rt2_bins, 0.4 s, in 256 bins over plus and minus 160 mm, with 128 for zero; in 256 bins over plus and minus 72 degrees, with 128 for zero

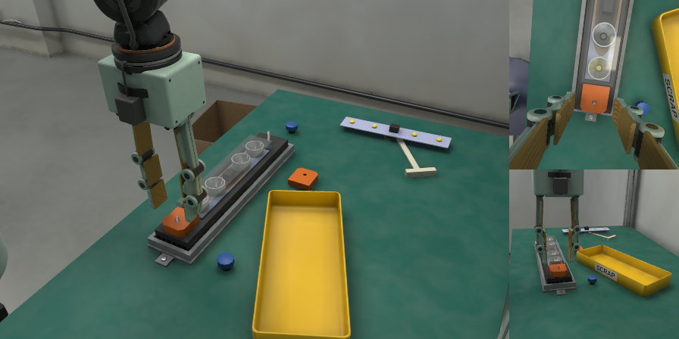R 215 -483 100, 0 0 -100, -2 -100 0, 61. Camera -242 -914 578, 70 42 -57, 49 -87 -4

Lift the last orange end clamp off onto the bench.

0 128 128 105 128 128 128 167
